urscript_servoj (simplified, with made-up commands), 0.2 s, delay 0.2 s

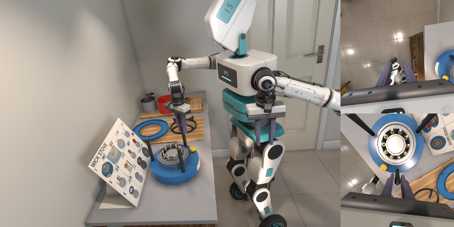R joints 101 7 -99 85 -79 83 -129, 446 27 171, 0 0 -100, 43 -90 0, 24. L joints 102 108 -73 135 108 -112 -83, 221 420 257, 0 0 -100, 92 -39 0, 37. Torso joints 401. Base. Camera 700 1055 829, -17 -87 -45, -94 28 -18
right: servoj([1.7629, 0.1201, -1.7334, 1.4791, -1.3708, 1.4497, -2.2515])
right: rq_move(207)
left: servoj([1.7865, 1.8850, -1.2769, 2.3563, 1.8908, -1.9631, -1.4417])
left: rq_move(182)
set_torso([0.401])
set_base([0.000, 0.000, 0.0000])

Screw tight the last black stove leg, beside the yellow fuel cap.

right: servoj([1.7371, 0.1253, -1.7055, 1.4784, -1.3957, 1.4699, -2.9104])
right: rq_move(241)
left: servoj([1.7858, 1.8863, -1.2787, 2.3574, 1.8890, -1.9610, -1.4427])
